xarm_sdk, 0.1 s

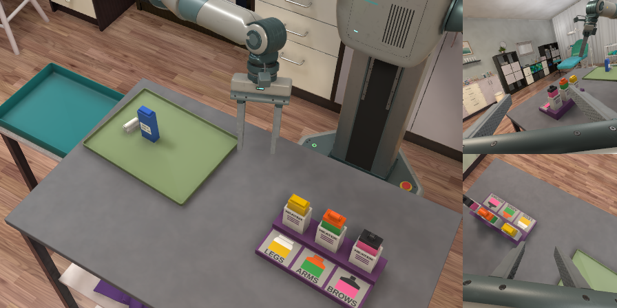R 630 -93 253, 36 16 -92, 37 -93 -2, 65. L 488 422 248, 75 -66 -7, -66 -74 -12, 128. Base. Camera 1344 289 1243, -53 -33 -78, -53 85 -1
right.set_servo_cartesian([629.5, -93.0, 252.5, -179.0, -23.4, 21.5])
right.set_gripper_position(433)
left.set_servo_cartesian([487.9, 422.0, 248.5, -119.5, -81.9, -101.8])
left.set_gripper_position(850)
base.move(0.0, 0.0, 0.0)

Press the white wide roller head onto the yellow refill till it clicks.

right.set_servo_cartesian([621.3, -164.7, 244.6, -178.7, -24.0, 30.6])
left.set_servo_cartesian([488.0, 421.7, 248.4, -119.4, -81.8, -101.9])
base.move(0.0, -0.1, 0.0)
